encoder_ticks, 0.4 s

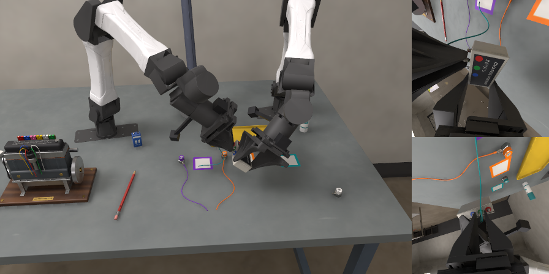R joints 38 9 108 20 60 -18, 354 25 115, 16 76 -63, -94 31 14, 17. L joints 22 15 105 28 59 27, 400 50 94, 23 -65 -72, 16 76 -63, 43. Camera 1022 -174 656, -79 16 -59, 21 98 -1
2482,2148,3275,2274,2730,1849,17,2297,2216,3239,2370,2718,2355,43

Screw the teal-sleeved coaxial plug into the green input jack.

2530,2093,3363,2226,2764,1329,17,2297,2216,3239,2370,2718,2355,33
